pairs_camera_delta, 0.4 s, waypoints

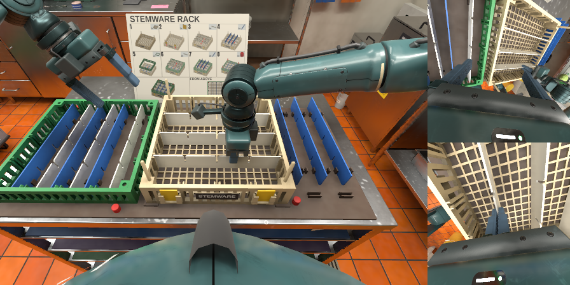R 50 37 535, 0 67 74, 1 -74 67, 2. L -230 -118 491, 50 58 64, 86 -33 -38, 110. Base. Head 0 48. Camera 505, 0 -67 -74

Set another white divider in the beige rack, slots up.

R: position x=+0 y=+0 z=+0 grip=+13 | L: position x=+0 y=+0 z=+0 | base forward=+0 left=+0 turn_left=+0.0 | head pan=+0.1 tilt=-0.1
